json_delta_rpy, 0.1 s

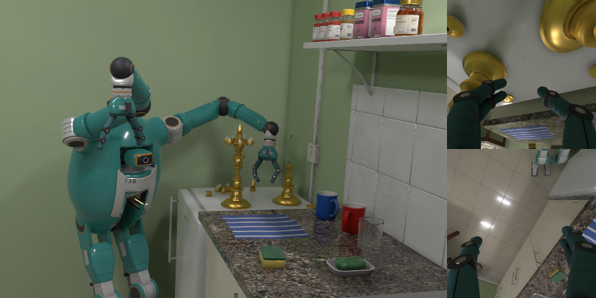R 511 -321 367, 0 0 -100, 0 100 0, 126, tips 0 -75 146, 12 74 147, -12 74 147. L 393 512 122, 19 -31 -93, 83 56 -1, 50, tips 0 35 145, 12 -32 147, -12 -32 147. Base. Camera 1890 -1204 633, -71 69 -17, 69 72 4

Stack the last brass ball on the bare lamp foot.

{"left": {"position": {"x": -21.0, "y": -2.9, "z": -8.6}, "rotation": {"roll": -0.1, "pitch": -0.1, "yaw": -2.0}}}
